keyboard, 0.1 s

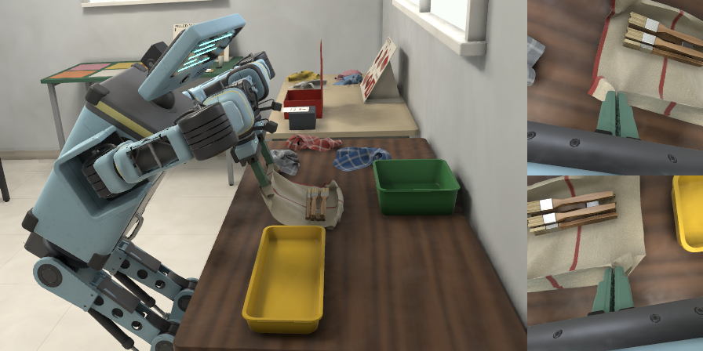R -31 535 1370, 35 94 -4, -6 -2 -100, 2. L -15 533 1539, 36 93 -4, -7 -1 -100, 2. Base. Camera 645, -2 35 93, 100 6 0

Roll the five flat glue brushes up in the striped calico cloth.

R> a5 f6 l1 L> a5 f6 w1 l1
